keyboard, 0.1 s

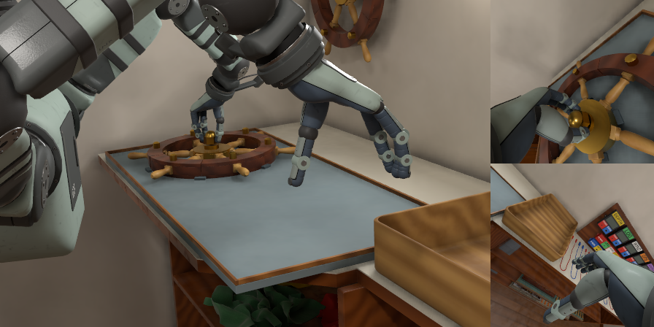R 85 198 659, 0 100 1, 98 0 20, 81, tips 13 -10 103, 18 89 104, 3 90 105, -11 90 102. L -105 370 1568, -1 100 0, 75 0 -66, 27, tips 12 -17 104, 20 -56 106, 5 -56 105, -8 -34 52. Base. Camera 438, -2 27 96, 100 7 0

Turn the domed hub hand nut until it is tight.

L> e9 x15
